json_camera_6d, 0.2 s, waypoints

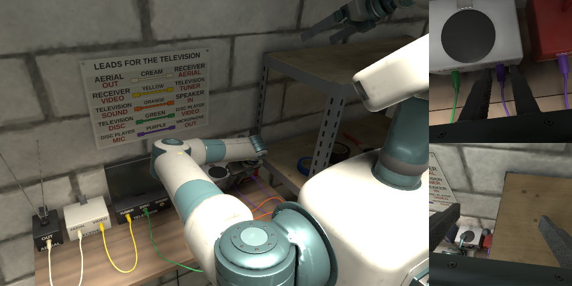R 326 -325 927, -53 16 83, 82 -14 55, 128. L 77 158 1221, -24 55 80, 88 -23 42, 29. Base. Camera 817, 3 -85 -52
{"right": {"position": [0.326, -0.325, 0.927], "rotation": [-0.208, -0.976, 0.061, 0.822, -0.141, 0.551], "gripper": 0.128}, "left": {"position": [0.077, 0.158, 1.221], "rotation": [-0.412, -0.806, 0.426, 0.879, -0.229, 0.418], "gripper": 0.029}, "base": [0.000, 0.000, 0.000]}

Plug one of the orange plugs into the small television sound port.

{"right": {"position": [0.326, -0.325, 0.926], "rotation": [-0.209, -0.976, 0.059, 0.822, -0.143, 0.551], "gripper": 0.128}, "left": {"position": [0.082, 0.135, 1.194], "rotation": [-0.416, -0.803, 0.426, 0.878, -0.232, 0.419], "gripper": 0.029}, "base": [0.000, 0.000, 0.000]}
